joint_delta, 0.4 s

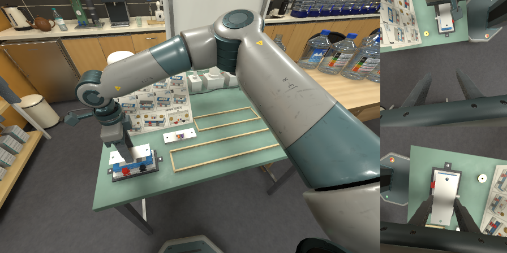R joints 107 -7 -103 95 -74 74 0, 466 170 893, 0 -1 -100, 99 15 0, 55. L joints 133 65 -104 110 -64 107 -34, 472 403 1115, 0 0 -100, -99 -15 0, 66. Torso joints 607. Base. Camera 135 -7 1334, 70 -9 -71, -13 -99 0

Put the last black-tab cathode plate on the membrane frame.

R489499494496495494497489 B500500500
